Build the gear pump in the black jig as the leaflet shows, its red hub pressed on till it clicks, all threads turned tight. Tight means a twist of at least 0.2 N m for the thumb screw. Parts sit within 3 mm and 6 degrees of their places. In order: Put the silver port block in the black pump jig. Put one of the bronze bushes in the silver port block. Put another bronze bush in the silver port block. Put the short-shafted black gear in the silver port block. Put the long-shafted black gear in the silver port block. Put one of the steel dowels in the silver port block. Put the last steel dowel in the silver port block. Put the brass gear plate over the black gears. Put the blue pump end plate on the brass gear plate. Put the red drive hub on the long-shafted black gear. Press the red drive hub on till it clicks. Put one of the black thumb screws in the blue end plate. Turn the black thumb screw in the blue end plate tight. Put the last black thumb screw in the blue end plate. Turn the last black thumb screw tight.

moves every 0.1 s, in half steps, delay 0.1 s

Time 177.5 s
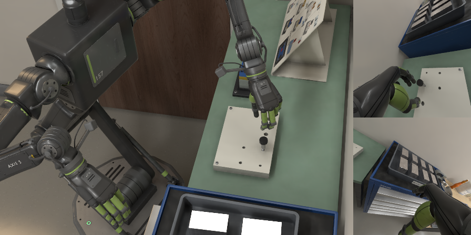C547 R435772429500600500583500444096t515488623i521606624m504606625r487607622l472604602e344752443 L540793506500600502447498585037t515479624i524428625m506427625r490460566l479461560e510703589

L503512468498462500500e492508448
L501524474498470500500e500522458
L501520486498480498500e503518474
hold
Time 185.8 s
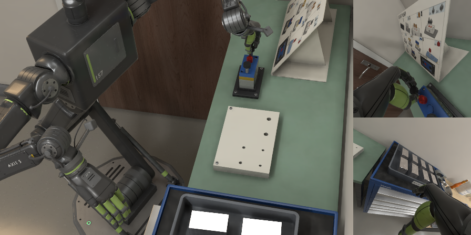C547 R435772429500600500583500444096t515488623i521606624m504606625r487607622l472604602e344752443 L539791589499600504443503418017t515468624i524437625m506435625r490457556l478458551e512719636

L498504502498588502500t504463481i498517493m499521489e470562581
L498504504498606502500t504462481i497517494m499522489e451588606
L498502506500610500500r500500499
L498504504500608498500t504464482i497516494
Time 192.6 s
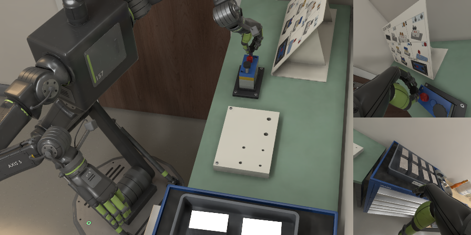C547 R435772429500600500583500444096t515488623i521606624m504606625r487607622l472604602e344752443 L539791590499600501415499447016t516469624i525439625m506436625r490460558l479460553e506733651

L498500504500610498500t501473489i496515495m499513494
L498500504498608498500t501474490i496514495r500499499l500499499
L498500504498602498500t501475490i497514495m500512495l500499499
L498500504500596498500t501476491r499499499
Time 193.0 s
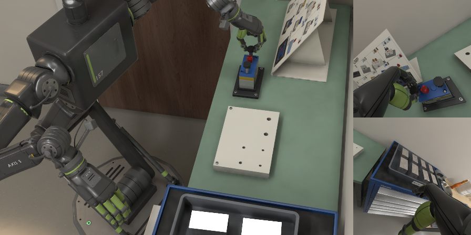C547 R435772429500600500583500444096t515488623i521606624m504606625r487607622l472604602e344752443 L538791590499600501403499523017t516469624i524438625m506436625r490458557l478459551e490746668

L500500504500594498500t500476491r499499499
L500500504500590500500t500477491m499512495r500498499
L500500504498588500500i497514495e488512505
L502500504498590500500t501476491
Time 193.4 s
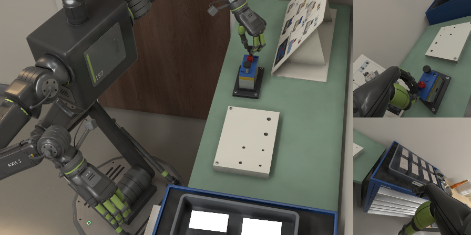C547 R435772429500600500583500444096t515488623i521606624m504606625r487607622l472604602e344752443 L538791590499600501445499584017t515469624i524438625m506436625r490457556l478458551e483750672

L502498504500592500500t501474489i497515494m500514494
L502498504500594500500t501472489i497516494
L502500502500598500500
L502498502500604500500
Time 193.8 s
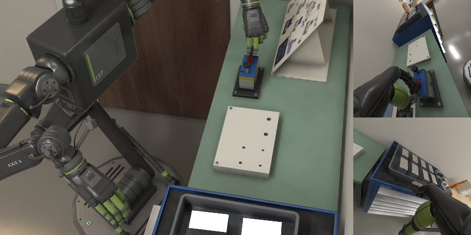C547 R435772429500600500583500444096t515488623i521606624m504606625r487607622l472604602e344752443 L538791590500600501504499600017t515469624i524438625m507436625r490457556l478458551e491745667

L502498502500608502500
L504498500500610502500e573452427
L502498500500610500500
L502498498500610500500t502473490e562462415
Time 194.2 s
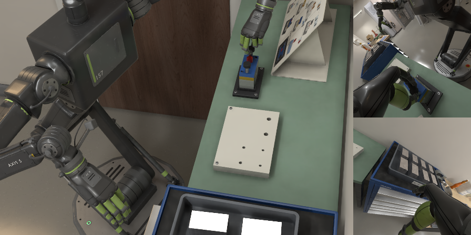C547 R435772429500600499583500444096t515488623i521606624m504606625r487607622l472604602e344752443 L539791591500600501575500566017t515469624i524438625m507436625r490457556l478458551e505736653

L500500498500612502500
L500500498500610500500
L500500498502606500500t502474490i498514495m499513494e533480432
L498500498502596500500e523474443
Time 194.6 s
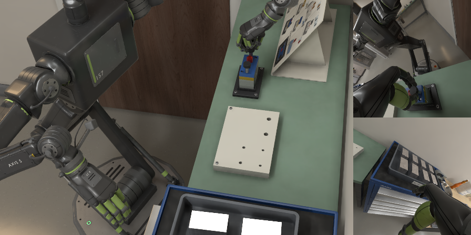C547 R435772429500600499583500444096t515488623i521606624m504606625r487607622l472604602e344752443 L539791591500600500600500491017t515470624i524439625m507436625r490457556l478458551e515731637

L498500498502576502500
L498498498500552502500t501483494i498509497m499508497
L498498500500530500500t500496499i499502499m500502499
L496498500500508500500t500501500i500498500m500498500
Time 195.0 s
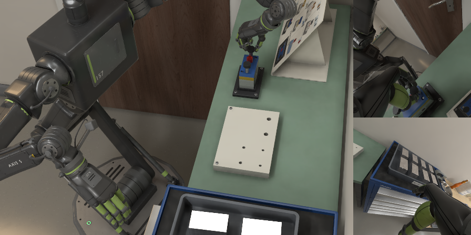C547 R435772429500600500583500444096t515488623i521606624m504606625r487607622l472604602e344752443 L539791591499600501588501452018t515470624i524438625m507436625r490457556l478458551e516729632

L498496500500478500500t500503500i500497500m500496500
L498496500500448500500t499505500i500494500m500494500r500501501l500500501e495500514
L498494500500418500500i499494500r500502504l500501504
L498494502500398500500m500499500r500501503l500501503
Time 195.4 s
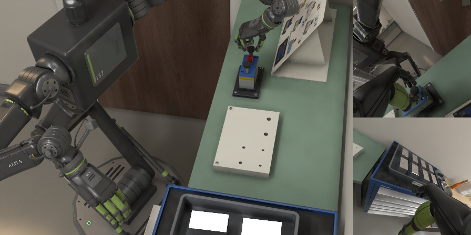C547 R435772429500600500583500444096t515488623i521606624m504606625r487607622l472604602e344753443 L539790590499600501600501495030t515476624i524431625m507430625r490458558l478459553e515729635

L498496504500390500500t500501500r500502506l501502505e467514566
L498496504500388500500r500501504l500500503
L498496502498388500500r500500504l500500503
L498498502498388498500i500501500r500500502l500500502
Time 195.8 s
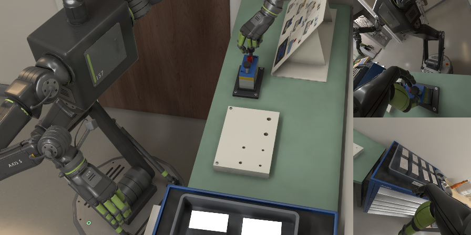C547 R435772429500600500583500444096t515488623i521606624m504606625r487607622l472604602e344753443 L539790590499600501578500563030t515476624i524430625m507431625r490459563l478460557e506734651

L498498502500388498500r500500502
L496498502500388498500r500500502
L496496500498392498500r500500502l501500501
L498496500498398498500r500501501
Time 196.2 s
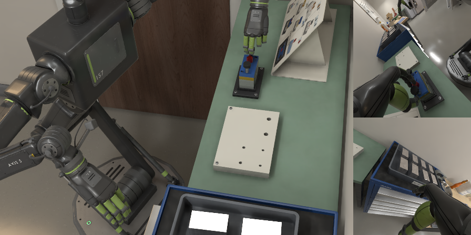C547 R435772429500600500583500444096t515488623i521606624m504606625r487607622l472604602e344752443 L539790590499600501506499600030t515476624i524431625m507431625r490459565l478460559e492744667

L498498500498404500500l500501501
L498500500498408500500l500501501
L498498498500410500500
L498498498500410500500e492506504
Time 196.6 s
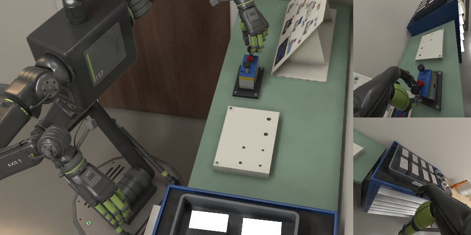C547 R435772429500600499583500444096t515488623i521606624m504606625r487607622l472604602e344752443 L538790590499600501440499580030t515476624i524431625m507431625r490460566l479461560e483749672

L498498498500410500500
L500498498500408500500
L502500498500406500500
L502500498500402500500
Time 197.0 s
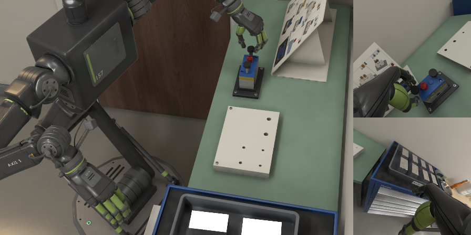C547 R435772429500600499583500444096t515488623i521606624m504606625r487607622l472604602e344752443 L538790590499600500403499525030t515476624i524431625m507431625r490460566l479461560e489746669

L502498500500398500500
L502500500500392502500e584438416
L500500498502388502500
L502498500504390502500t500496500i500505500m500504500
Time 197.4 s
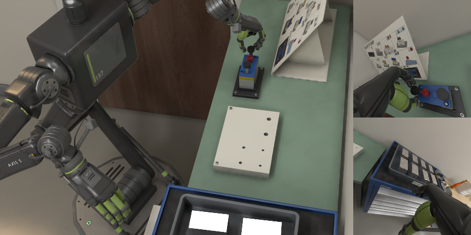C547 R435772429500600499583500444096t515488623i521606624m504606625r487607622l472604602e344752443 L539790590500600499420499440030t515476624i524431625m507431625r490460566l479461560e505734653

L500502500502394502500e554466413
L500502502502410502500t500496500i500505500m500504500
L498502502502436502500t500496500i500504500m500504500
L498502502500464502500m499500500e511488473
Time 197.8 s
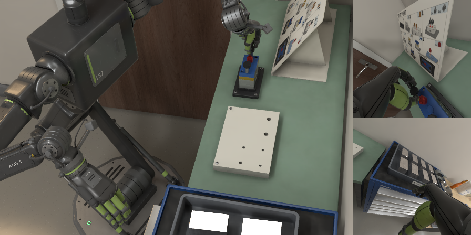C547 R435772429500600500583500444096t515488623i521606624m504606625r487607622l472604602e344752443 L539791590500600501463500407021t515472624i524436626m507435625r490460566l479461560e514730639

L498500502500486502500t501500500i500501500m499501500
Lt502486496i499508497m499508497r500500499l500500498
Lt504471488i498515494m500515493r500500497l501500497
Lt505461481i497520492m499519491
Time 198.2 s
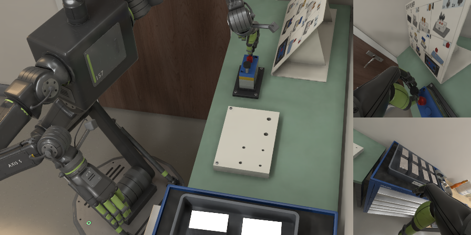C547 R435772429500600500583500444096t515488623i521606624m504606625r487607622l472604602e344753443 L539791590499600501469500405017t515470624i524438625m506437625r490460565l479461558e514729637

L498498500500514500500r500500497l501499497
L496498502500538498500i495520492r500500497
L496498504498566498500i495519492m501519491l500500498
L496498504498590500500t503466484m501518492r500500497l500500498
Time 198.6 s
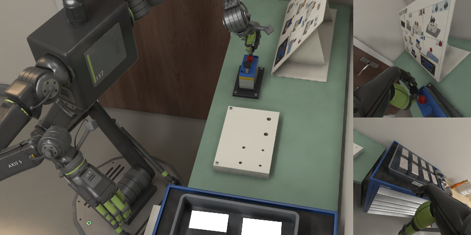C547 R435772429500600500583500444096t515488623i521606624m504606625r487607622l472604602e344752443 L539791590499600500445500417015t516468623i524438625m504437624r491460561l479460555e512730642

L496498504500604500500t502468486i497518493m501516493l500500498
L496498504500610500500t501471488i496517494m500515494r500499497l500499498
L496498504500610498500t501473489i497515494m501514494l500499498
L498498504500608498500t500475491i497515495m500513495
